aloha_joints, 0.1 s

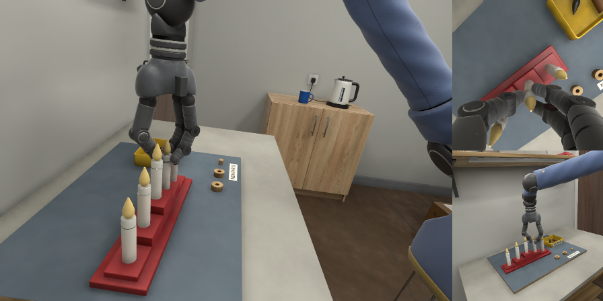R joints 138 13 -132 86 -66 48 -68, 828 -69 980, -1 0 -100, -72 -69 0, 7, tips 0 -15 176, 15 15 178, -15 14 177. Torso joints 403. Camera 738 411 1198, -5 -92 -38, -99 1 12
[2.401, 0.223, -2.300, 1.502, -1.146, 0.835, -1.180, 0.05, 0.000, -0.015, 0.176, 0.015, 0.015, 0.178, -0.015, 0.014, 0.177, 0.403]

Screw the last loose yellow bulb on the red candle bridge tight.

[2.360, 0.251, -2.221, 1.485, -1.243, 0.786, -0.781, 0.00, 0.000, -0.005, 0.172, 0.015, 0.007, 0.175, -0.015, 0.006, 0.175, 0.404]
